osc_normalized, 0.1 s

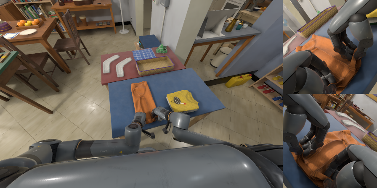R 353 -131 17, 4 12 -99, 88 47 9, 2, tips 18 42 120, 25 58 123, 6 61 123, -14 60 121. L 334 -42 17, 6 -12 -99, -97 20 -9, 0, tips 18 -43 120, 25 -58 122, 6 -61 123, -14 -60 121. Camera 122 -7 649, 57 -6 -82, -10 -99 0

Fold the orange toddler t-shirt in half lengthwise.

[0.004, 0.003, -0.002, 0.000, 0.000, 0.000, 1.00, 0.000, 0.000, 0.000, 0.000, 0.000, 0.000, 0.000, 0.000, 0.000, 0.000, 0.000, 0.000, 0.005, -0.004, 0.001, 0.000, 0.000, 0.000, 1.00, 0.000, 0.000, 0.000, 0.000, 0.000, 0.000, 0.000, 0.000, 0.000, 0.000, 0.000, 0.000]
